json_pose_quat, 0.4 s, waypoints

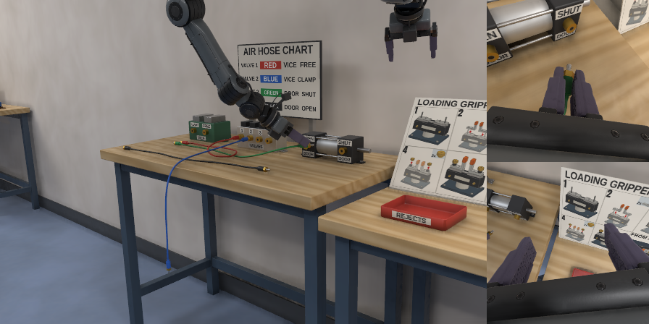R 274 -158 1206, 65 16 -75, 31 -95 6, 94. L 298 193 934, 58 -55 -61, -69 -73 0, 14. Base. Camera -1043 -644 1230, 76 62 -22, 62 -78 -4
{"right": {"position": [0.274, -0.158, 1.206], "rotation": [0.029, -0.921, -0.156, -0.356], "gripper": 0.094}, "left": {"position": [0.298, 0.193, 0.934], "rotation": [0.164, 0.832, -0.333, 0.413], "gripper": 0.014}, "base": [0.000, 0.000, 0.000]}

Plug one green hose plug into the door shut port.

{"left": {"position": [0.308, 0.133, 0.938], "rotation": [0.058, 0.889, -0.118, 0.438], "gripper": 0.000}}
